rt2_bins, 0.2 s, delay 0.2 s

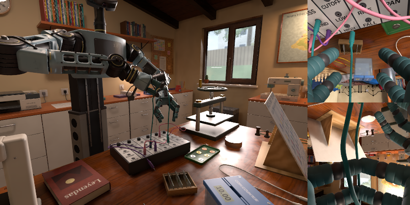R 493 -75 1049, 61 61 -50, -71 71 0, 0, tips 19 -3 107, 19 6 110, -19 5 108, -19 -4 108. L 475 -9 930, 45 -46 -77, 71 70 0, 49, tips 19 32 131, 19 -33 131, -19 -32 131, -19 33 131. Base. Camera 813 -661 1135, -53 83 -18, 85 53 -1

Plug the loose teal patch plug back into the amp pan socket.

0 128 128 128 128 128 128 255 128 128 128 128 128 128 128 128 128 128 128 128 133 118 123 127 122 128 178 128 120 128 128 137 128 128 132 128 128 120 128 128 128 128
